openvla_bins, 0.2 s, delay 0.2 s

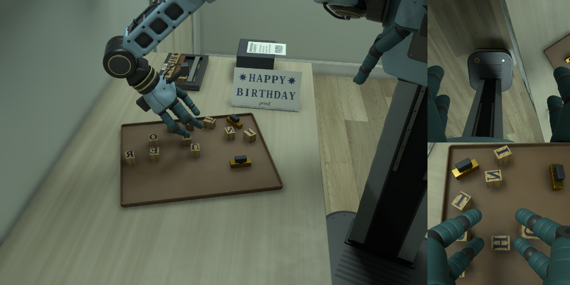R -54 -48 979, 61 57 55, 15 61 -78, 35, tips 19 -25 131, 19 25 131, -19 25 131, -19 -25 131. L 283 -89 609, 0 79 61, -88 -29 37, 112, tips 19 66 131, 19 -66 131, -19 -66 131, -19 66 131. Base. Camera 629, 1 -79 -61

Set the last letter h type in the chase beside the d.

127 131 131 128 128 128 78 128 128 128 128 128 128 128 128 128 128 128 128 128 128 128 128 128 128 255 128 128 128 128 128 128 128 128 128 128 128 128 128 128 128
